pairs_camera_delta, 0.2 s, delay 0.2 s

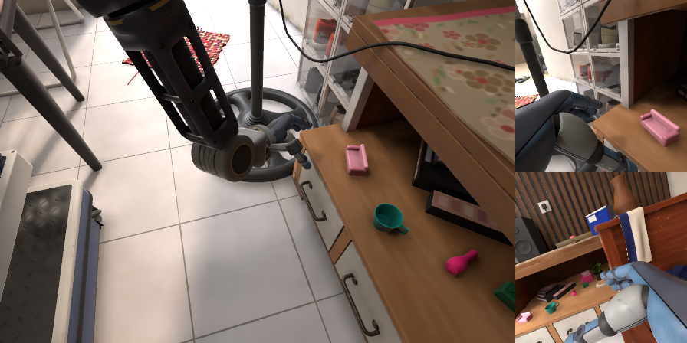R -60 290 157, 33 -55 76, 94 17 -29, 81, tips 13 -10 103, 18 89 104, 3 90 105, -11 90 102. L 99 -56 572, 71 36 60, -7 89 -45, 81, tips 13 8 104, 18 -87 105, 3 -88 105, -11 -88 102. Camera 748, 0 -59 -81

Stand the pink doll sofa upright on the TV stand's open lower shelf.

R: position x=+0 y=+0 z=+0 | L: position x=-2 y=+0 z=+0 rotation rx=+0.0 ry=-0.1 rz=+0.0 thumb thumb_x=+0 thumb_y=+0 thumb_z=+0 index index_x=+0 index_y=+0 index_z=+0 middle middle_x=+0 middle_y=+0 middle_z=+0 ring ring_x=+0 ring_y=+0 ring_z=+0
